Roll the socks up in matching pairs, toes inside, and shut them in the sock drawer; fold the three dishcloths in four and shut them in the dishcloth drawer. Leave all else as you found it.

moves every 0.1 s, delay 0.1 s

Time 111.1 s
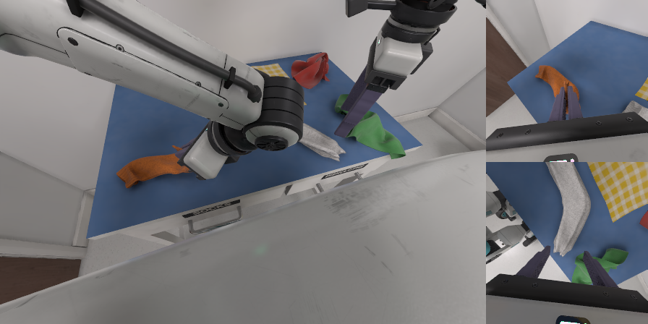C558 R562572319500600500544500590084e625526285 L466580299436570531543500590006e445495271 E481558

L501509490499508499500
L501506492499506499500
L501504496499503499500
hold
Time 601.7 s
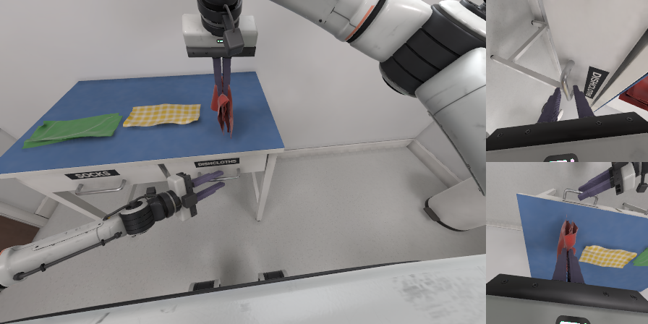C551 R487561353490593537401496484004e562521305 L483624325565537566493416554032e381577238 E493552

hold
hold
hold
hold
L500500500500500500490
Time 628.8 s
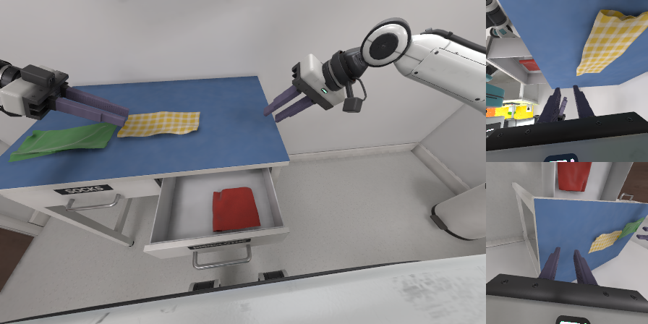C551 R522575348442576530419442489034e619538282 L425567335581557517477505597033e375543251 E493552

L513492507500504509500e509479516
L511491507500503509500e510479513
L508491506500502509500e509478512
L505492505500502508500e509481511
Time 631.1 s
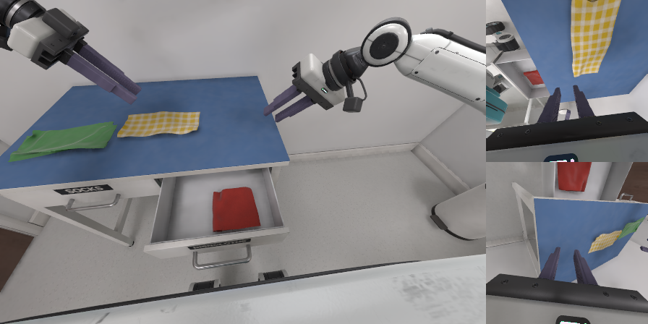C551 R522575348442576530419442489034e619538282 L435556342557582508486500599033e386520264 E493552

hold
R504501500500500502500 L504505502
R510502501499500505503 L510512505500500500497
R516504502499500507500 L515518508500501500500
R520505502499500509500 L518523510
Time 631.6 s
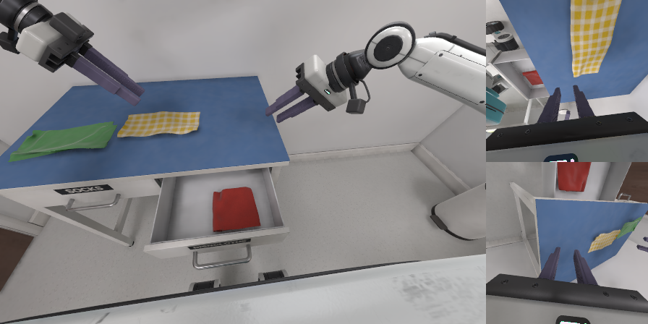C551 R524576348439574530421439490034e621539280 L437559343557582508486500599033e386520265 E493552

R522505502499500511500 L520526512
R523505502498500511500 L522527512
R523506503498500511500 L521527512500500500500
R522506503499500512500 L520528512500501500500
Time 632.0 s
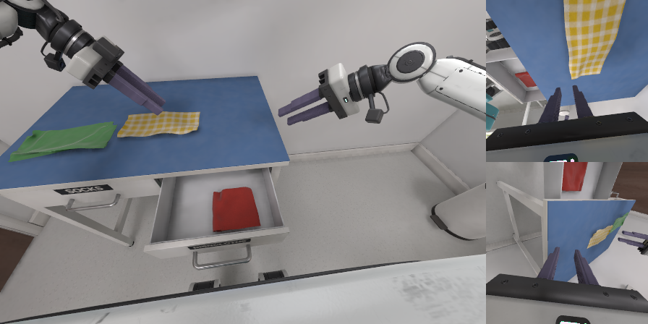C551 R533578349429564528431428491037e627543271 L446570348557582507487500599030e390525270 E493552

R520507502499500512500 L519527511
R518507502499500511500 L516524508
R515507502499500510500 L512521506
R512508501498500510500 L509520506
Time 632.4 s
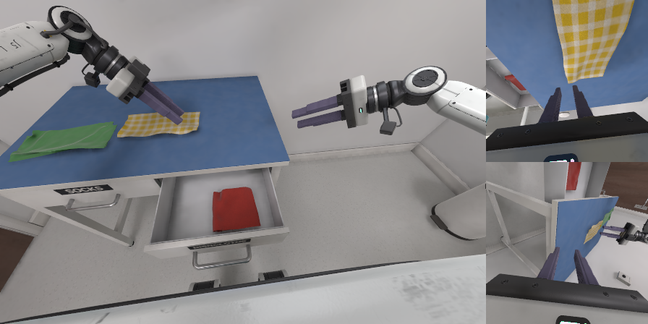C551 R542581350418551527445417492037e631546264 L454582352557582506488501599030e396530276 E493552

R510510501498500510500 L507518505
R509511501499500510500 L505516503
R509511501499500511500 L503512501
R509512501499500511500 L501510500
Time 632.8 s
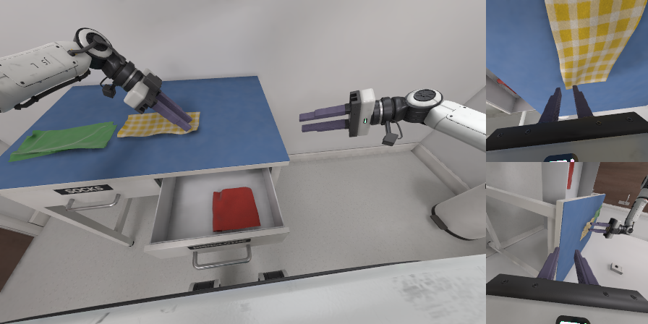C551 R547585351411538526459409494037e631550262 L457590354557582506488500599030e398534278 E493552

R508512501499500510500e496517498 L500508500
R507512501499500510500e494521499 L500507500
R506512501498500509500e493520501 L500506500
R505511501498500508500e493518501 L500505500
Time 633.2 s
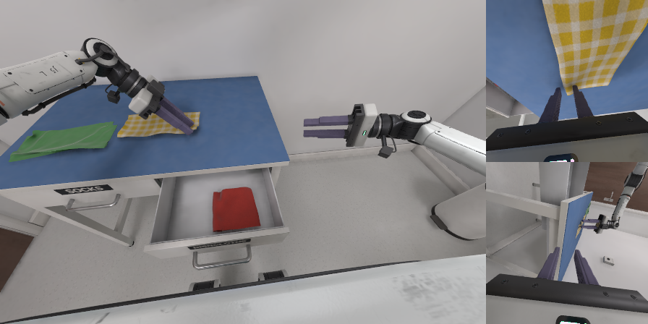C551 R551590351406523525475403496037e629558262 L457594354557582507488500599030e399535278 E493552

R504508501499500507500e493515502 L500504500
R504507500500500505500e495511499 L500503500
R502505500500500503500e496509499 L500503500
hold
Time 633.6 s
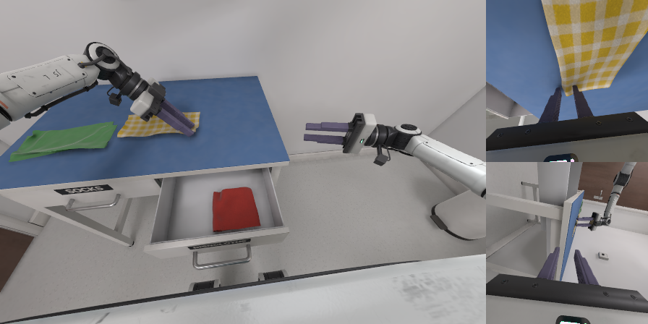C551 R553594352404514525485401498037e626564263 L457595354557582507488500599029e399536278 E493552

hold
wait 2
L500503501500500500496
hold
L500503502500500500496
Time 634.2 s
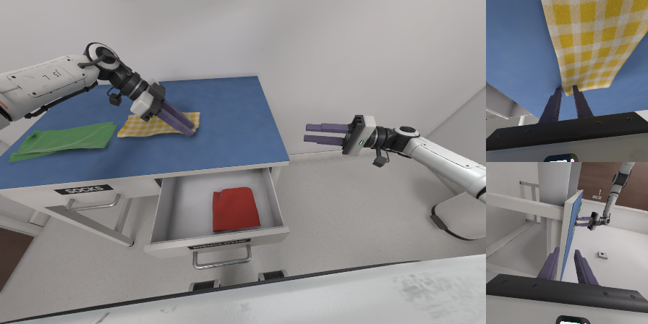C551 R553595352404513525486401498037e626566263 L457595355557582507488500599029e398536278 E493552

L499503503
L500503502499500500496
L500503503
L500503503499500501496
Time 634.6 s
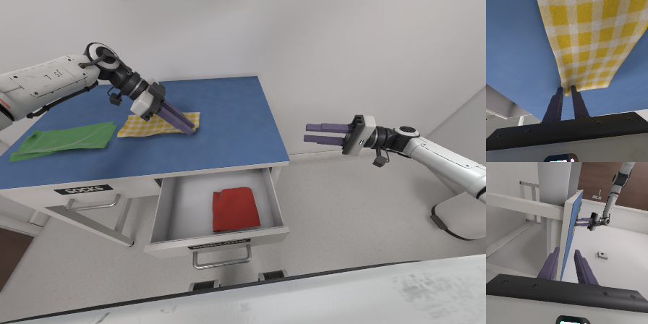C551 R553595352404513525486401498037e626566263 L457595356558581507488500599021e399537278 E493552

L499503503
L499503502500500500496
R500500500 L499503502
L500503501500500501497
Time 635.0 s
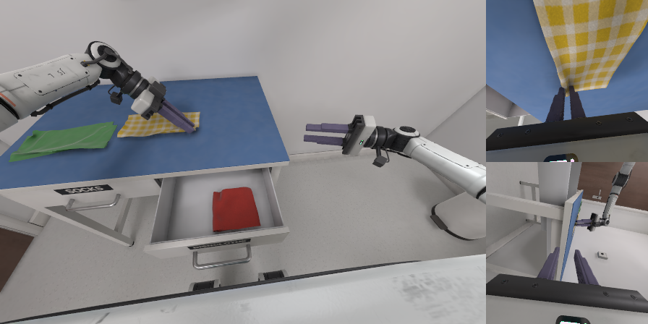C551 R553595352404513525486401498037e625566263 L457595357557582507488500599013e401537279 E493552

hold
L500503500500500500497
hold
hold
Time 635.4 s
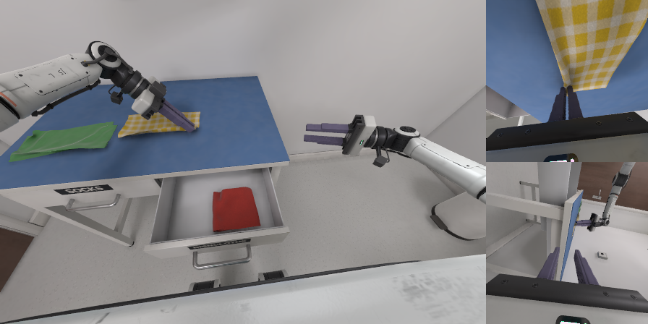C551 R553595352404513525486401498037e626566263 L457595357557582507488500599006e401537279 E493552

hold
L499503501499500501497
hold
L500502500
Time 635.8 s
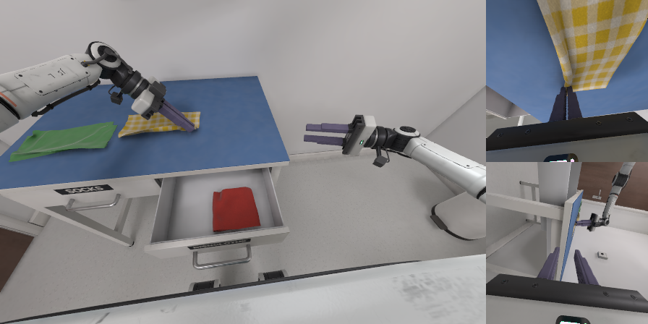C551 R553595352404513525486401498037e626566263 L457595357558581507488500599005e401537280 E493552

hold
hold
L499502500500500500505
hold
L501501500
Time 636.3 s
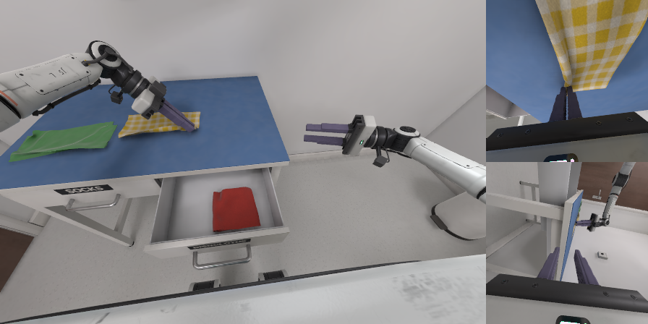C551 R553595352404513525486401498037e626566263 L457595357557582507488500599005e401537279 E493552

L502500500500500500505
L503499499
L505499498
L507499498
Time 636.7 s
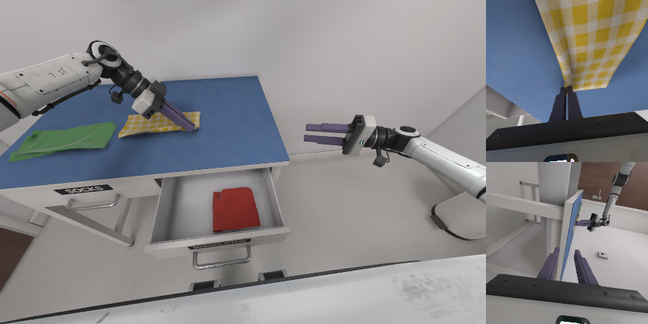C551 R553595352404513525486401498037e626566263 L458595357557582507488500599005e401536279 E493552

L508499498
L511499498
L514499498500501500500
L517500497
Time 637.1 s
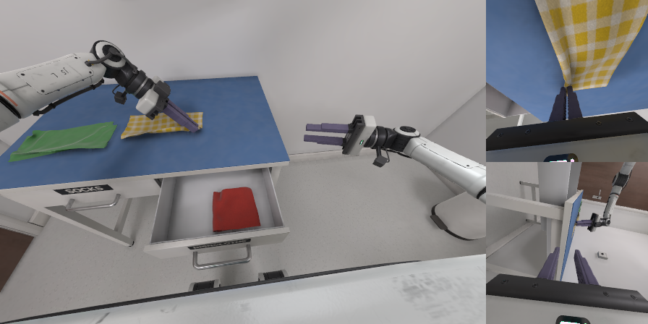C551 R553595352404513525486401498037e626566263 L462595356557582507488500599005e401536279 E493552

L519500496
L520500496500501500500
L521500497
L523500497500501500500
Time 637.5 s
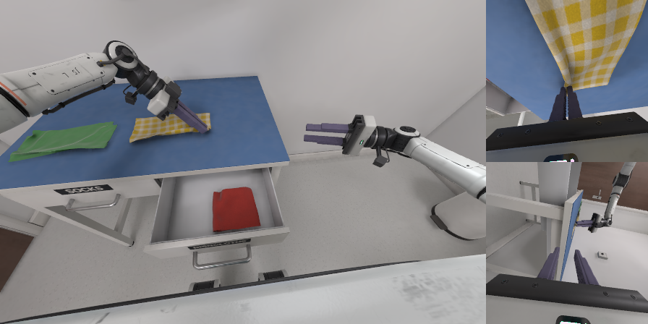C551 R553595352404513525486401498037e626566263 L469595355557582506489500599005e403536281 E493552

L523500496500501500500
L523500496
L523500496500501500500
L522500496
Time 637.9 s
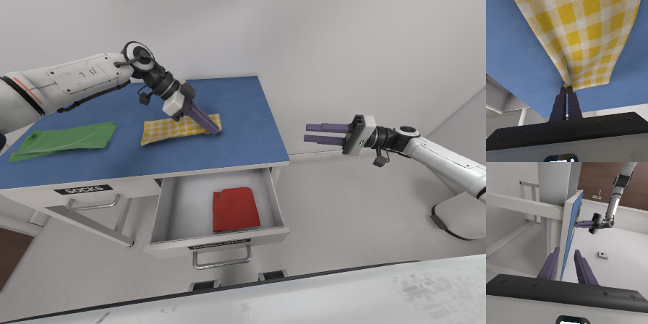C551 R553595352404513525486401498037e626566263 L480595353557582505491500600005e407535283 E493552

L520500497500501500500
L518499498
L516499497500501499500
L513500497
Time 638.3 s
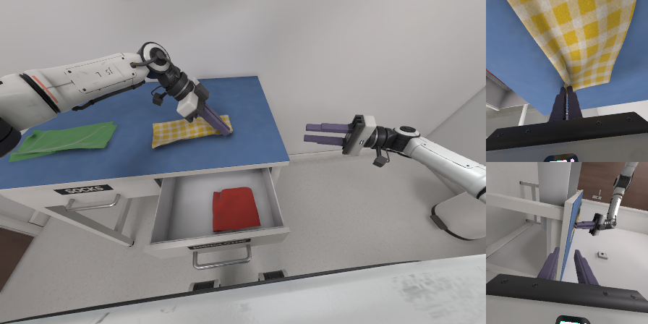C551 R553595352404513525486401498037e626566263 L488595352557582504492500600005e411535285 E493552

L510500498500501500500
L506500499
L502500500
hold
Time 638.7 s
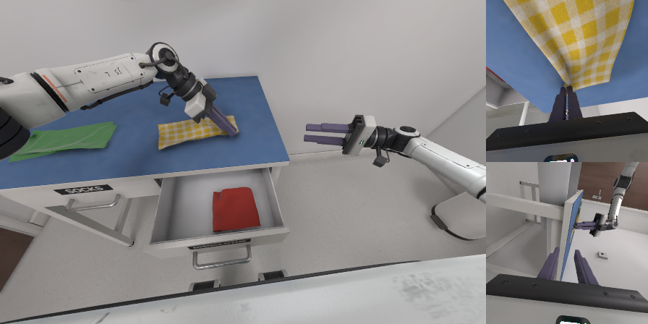C551 R553595352404513525486401498037e626566263 L494594351557582504493500600005e413535286 E493552

hold
L506500499
L512500498
L516500497500501500500
L517500497500501499500
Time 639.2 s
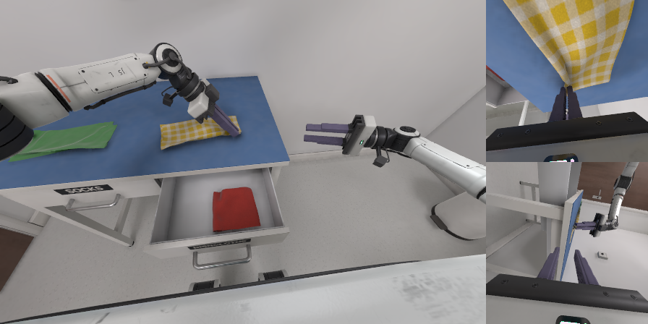C551 R553595352404513525486401498037e626566263 L496595350557582504493500600005e415535286 E493552

L519500498
L521500497500501499500
L522500496
L523500496
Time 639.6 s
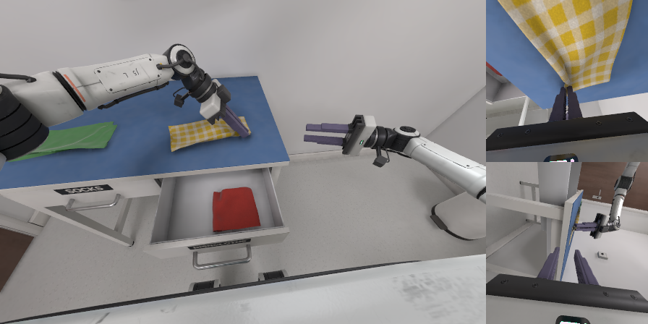C551 R553595352404513525486401498037e626566263 L505595349558581503495500600005e420535288 E493552

L523500496500501500500
L522500496
L520500496500501499500
L519500497
